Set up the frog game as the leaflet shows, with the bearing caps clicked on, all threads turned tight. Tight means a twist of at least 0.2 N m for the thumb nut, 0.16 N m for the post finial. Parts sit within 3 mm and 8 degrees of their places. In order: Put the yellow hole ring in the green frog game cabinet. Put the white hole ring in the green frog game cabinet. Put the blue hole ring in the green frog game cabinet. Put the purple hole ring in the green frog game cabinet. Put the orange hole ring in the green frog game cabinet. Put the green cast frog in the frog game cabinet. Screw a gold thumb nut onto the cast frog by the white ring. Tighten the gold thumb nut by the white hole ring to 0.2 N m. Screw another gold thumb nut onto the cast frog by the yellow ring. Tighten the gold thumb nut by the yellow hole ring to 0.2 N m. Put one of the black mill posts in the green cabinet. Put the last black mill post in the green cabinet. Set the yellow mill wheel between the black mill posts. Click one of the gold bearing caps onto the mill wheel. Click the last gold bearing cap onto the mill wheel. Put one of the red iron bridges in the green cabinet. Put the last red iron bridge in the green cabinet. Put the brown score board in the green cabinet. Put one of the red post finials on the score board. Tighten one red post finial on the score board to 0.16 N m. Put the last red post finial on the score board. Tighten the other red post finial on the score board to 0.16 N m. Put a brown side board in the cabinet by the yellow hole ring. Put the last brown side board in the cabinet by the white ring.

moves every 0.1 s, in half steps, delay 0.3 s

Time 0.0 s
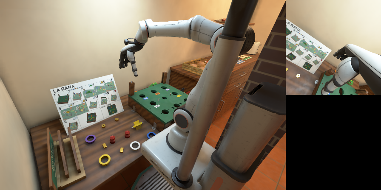C531 R481588474500600499437501578136t521485675i530648677m506649678r482650673l460647646e570520371

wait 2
Ri501500500m501500500r500485502l500497502
Ri503500500m502500500r501441491l502469509
Rm503500500r502416458l509424494
Ri503501500r503429424l511413454
Rr501467433l506445432
Rr501494465l502484452
Rl499503479
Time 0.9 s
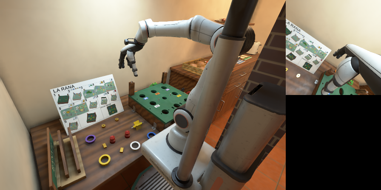C531 R481588474500600499437501578136t521485675i533648677m508649678r484574647l466589650e570520371

Ri500499500r501500498l501501494
R499500498t500506502i500494501m500494500l501501495
R496504493500502500500t500511502i500489501m500488500
R487512479500508500500t500511501i500493499m500488500
R478524462500512500500t500511500i500496498m500488500
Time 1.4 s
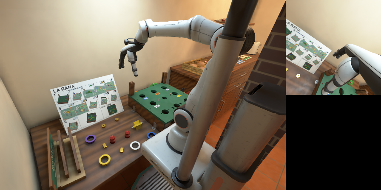C531 R481588474500600500437501578136t521484675i534645678m509649678r486557595l469555587e570520371

R467536444500518500500t500509499i500494498m500488500
R459544429500522500500t500511500i500489500m500488500
R459546423499524502500t500512500i500488500m500488500
R460548419499526502500t500512500i500487500m500488500
R463548417499526502500t500510500i500489500m500495500
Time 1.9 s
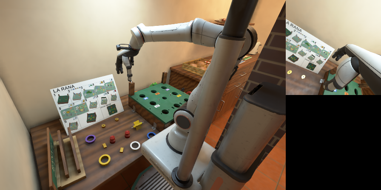C531 R474595464501600500447501585107t522502677i533631678m509629678r486557594l470555585e574520372

R465550416498524499500t500503500i500495500m500495500
R471550416496524499500t500503500i500497500m500497500
R474550415496526501500t500499500i500499500m501500500
R478550414498524501500t500509499i500495499m500496499r500501498l500500498
R483550413498524499500t500502500i500499500m500499500r500501500l501500500
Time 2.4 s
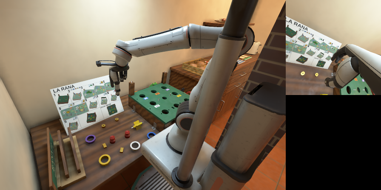C531 R464608441500600501469499595079t522515677i533615678m509617678r486557594l470555585e575520379

R486550414496526499500t500507500i500497500m500495500r500500499l501500499
R487550412494526500500t500498500i500502500m500501500r500500501l501500501
R492548410496524501500m500501500
R495548408496524499500i500502500
R498550410494524498500
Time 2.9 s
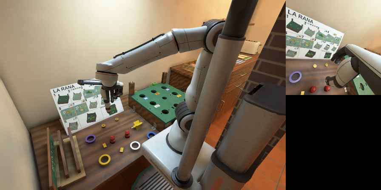C531 R458622417500600502493498600070t522521677i533612678m509612678r486557593l470555584e563518384

R502548411494524498500
R507546410496524499500
R507546410496524499500
R509546415494522498500
R510546419494522500500
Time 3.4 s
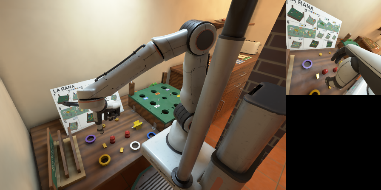C531 R457635392500600502516498599074t522519676i533614678m509614678r486557594l470555585e545519381

R510544434494518500500
R507540456494510498500
R505530478494506498500
R502518494
R502506501
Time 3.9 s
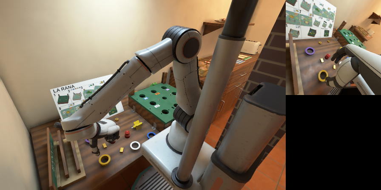C531 R459647371499600502534498594074t522519676i533614678m509614678r486557594l470555585e531524372

hold
hold
R499500502
hold
hold
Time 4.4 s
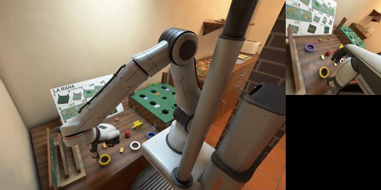C531 R459651369500600500536500593074t522519676i533614678m509614678r486557594l470555585e528525370

R501498502
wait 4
R501502502
R499506504
R498510506
R500522506
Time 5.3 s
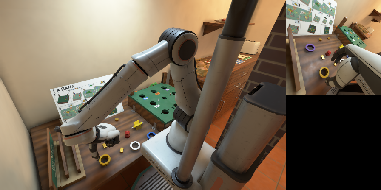C531 R459651369500600500536500593074t522519676i533614678m509614678r486557594l470555585e528525370

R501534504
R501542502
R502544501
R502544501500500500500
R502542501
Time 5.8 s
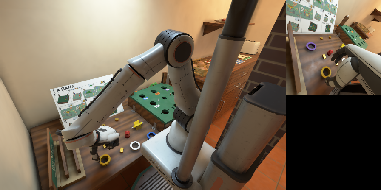C531 R458657370500600500536500593074t522519676i533614678m509614678r486557594l470555585e525527369

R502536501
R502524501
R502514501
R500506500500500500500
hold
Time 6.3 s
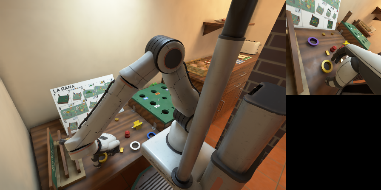C531 R459669370501600500536499593074t522519676i533614678m509614678r486557594l470555585e518531366

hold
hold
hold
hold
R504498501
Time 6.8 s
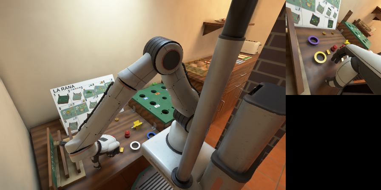C531 R459670370501600501536499593074t522519676i533614678m509614678r486557594l470555585e517532366

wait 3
R499494502
R497488503500496500500
R489476509500488500500
R483466516500482500500
R475466522500474500500
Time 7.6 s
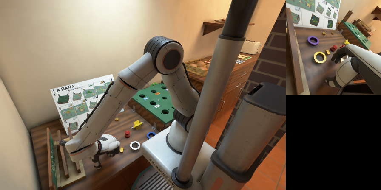C531 R459670370501600501535499593074t522519676i533614678m509614678r486557594l470555585e517531366

R467472525500468500500
R467480525500466500500
R467484525501464502500
R467488525501466502500
R470492522501470502500
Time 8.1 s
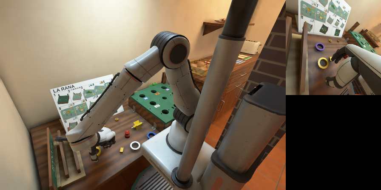C531 R452662375501600500513500599074t522519676i533614678m509614678r486557594l470555585e522528369

R480504517502478501500
R488514511500488500500
R494514505499494502500
R499508502
R502504501
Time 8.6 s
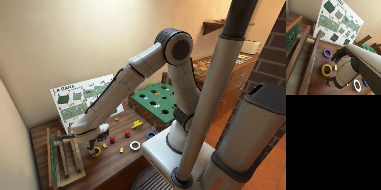C531 R444661381501600500486500599074t522519676i533614678m509614678r486557594l470555585e525526373

hold
hold
hold
R502502501
R502508501
R502518501
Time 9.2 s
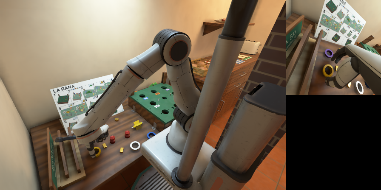C531 R443663381500600500484500599074t522519676i533614678m509614678r486557594l470555585e524527373

R501528502
R499526502
R502520501
R502510501
R502504501
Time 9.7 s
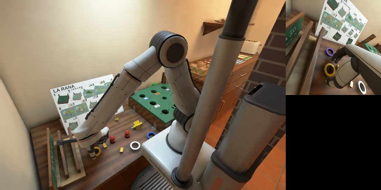C531 R443668381501600500484500599074t522519676i533614678m509614678r486557594l470555585e521528372

hold
R500500500
hold
hold
Rt500503500i500497500m500497500
Rt500506500i500495500m500495500
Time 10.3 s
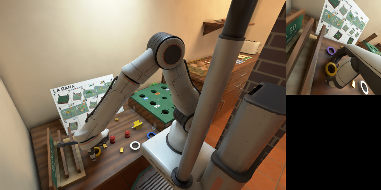C531 R443670381500600500484500599074t522519676i533614678m509614678r486557594l470555585e519529371

hold
Rt500504500i500495500m500495500
Rt500503500i500496500m500495500
Rt500503500i500496500m500495500
Rt500503500i500496500m500495500
Rt500504500i500496500m500495500
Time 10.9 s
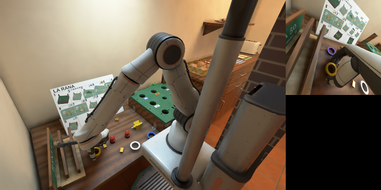C531 R443670381500600500484500599062t522525676i533608678m509608678r486557594l470555585e519529371

Ri500496500m500495500
Rt499499500i500496500m500501500
Rt500503500i500499500m500499500
Rt501514498i500496499m500494498r500500497l500500497
Rt502524496i499492498m500489497r500500496l501500496
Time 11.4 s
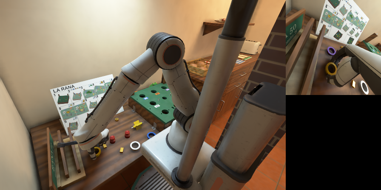C531 R443670381500600500484500599054t522527677i533603678m509602678r486557594l470555585e519529371

Rt502525495i499489498m500488497r500500496
Rt501525494i499487497m500487496r500500496l501501496
Rm500487496r500500496
Rr500500496l501501497
Ri498487498r500501496l500501497
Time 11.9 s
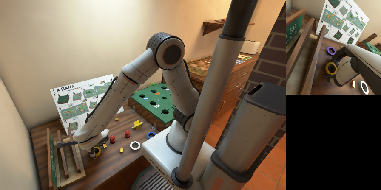C531 R443670381500600500484500599050t522530676i534602678m509601678r486557590l470556581e519529371

hold
Rt502524495r500501496l500501497
R502494501
R503490503r499501497l500501497
R507476511500502500500
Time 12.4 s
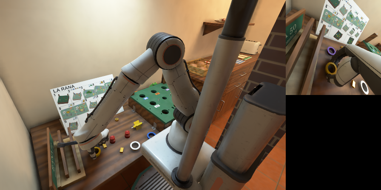C531 R443670381500600500484500599050t522530676i534602678m509601678r486558584l470557576e519529371

R513462521500506500500m499487496r499502498l500501498
R526452539500512500500
R539450558500516500500
R549454572500520500500r500502499
R553460579502522501500
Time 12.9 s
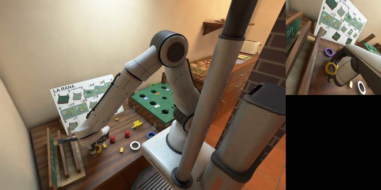C531 R445666383500600500486500599050t522530676i534601678m509601678r486559581l469559573e523527373

R558468583502524499500
R560474583502526499500
R564478584502526499500
R565478583502524499500
R564478584502526499500
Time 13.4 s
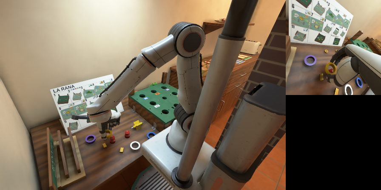C531 R458654402500600500505500600050t522530676i534601678m509601678r486561580l469559572e538521381

R565478583502526499500
R568478579502526499500
R568478579502526499500
R570478580503526497500
R570478578503526497500
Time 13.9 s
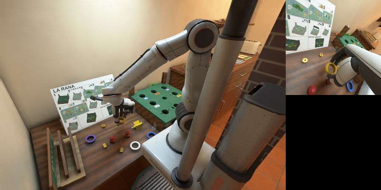C531 R475648425500600499529501596050t522530676i534601678m509601678r486561580l469559572e551519385

R571478576502526499500
R573478575502526499500
R574480573503526497500
R575482575505526497500
R576482573505526497500
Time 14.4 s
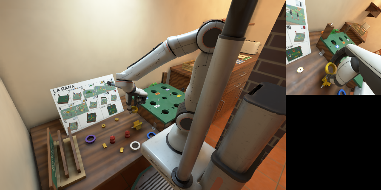C531 R494642446499600498551502586050t522530676i534601678m509601678r486561580l469559572e561518384

R576484571503526497500
R578484572503526497500
R579486570503526497500
R581488569503528497500
R581492569503526497500
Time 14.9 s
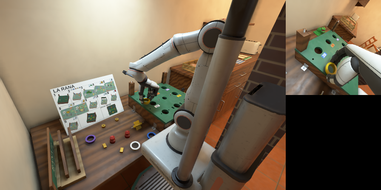C531 R515637466499600498570502571050t522530676i534601678m509601678r486561580l469559572e562518382

R586494568503526497500
R585498566503526497500
R585498564503526497500
R585500564503526497500
R588500562503528497500
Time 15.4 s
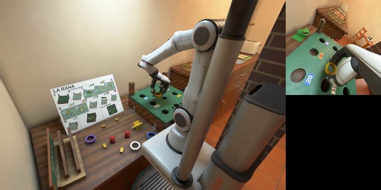C531 R540635486499600499587502549050t522530676i534601678m509601678r486561580l469559572e557518389

R586502560501526496500
R583508557501524496500
R577516551503522497500
R556522536503516497500
R535526521501510496500
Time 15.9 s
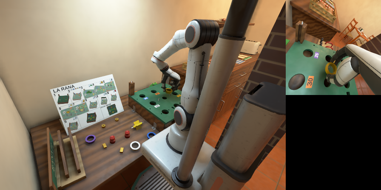C531 R561635501499600499596501528050t522530676i534601678m509601678r486561580l469559572e555520400

R516520509
R503512503
R500504500502500499500
hold
hold
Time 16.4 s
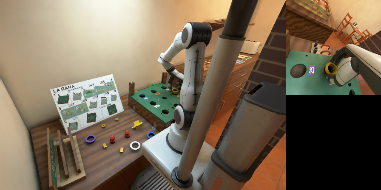C531 R575641509500600498599500516050t522530676i534601678m509601678r486561580l469559572e556523412

hold
hold
hold
R499498498
hold
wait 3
